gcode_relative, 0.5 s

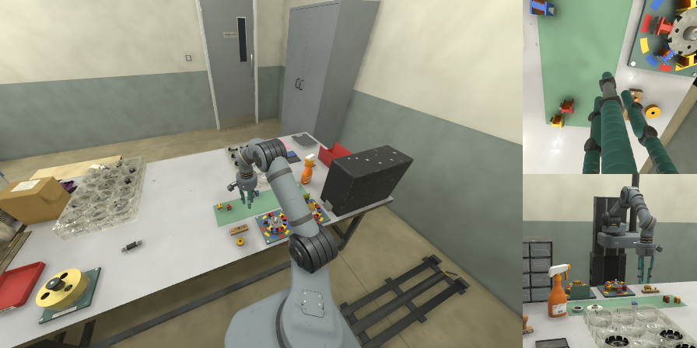R 626 -28 98, 0 0 -100, -59 -81 0, 36. Base. Camera 19 137 821, 71 -28 -64, -37 -93 0

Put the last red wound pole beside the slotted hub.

G91 G1 X61.7 Y76.8 Z-25.1 A-0.5 B0.3 C9.4 S35.7
